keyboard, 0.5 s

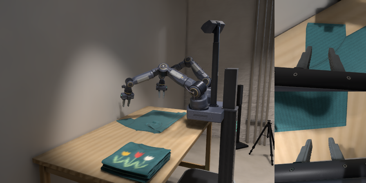R 257 443 2431, 0 100 0, -88 0 48, 36. L -102 443 2024, -16 94 30, 88 0 48, 36. Base. Camera 604, 0 16 99, 100 0 0

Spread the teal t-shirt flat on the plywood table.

R> a11 f21 w5 L> a9 f20 w6 i2 j1
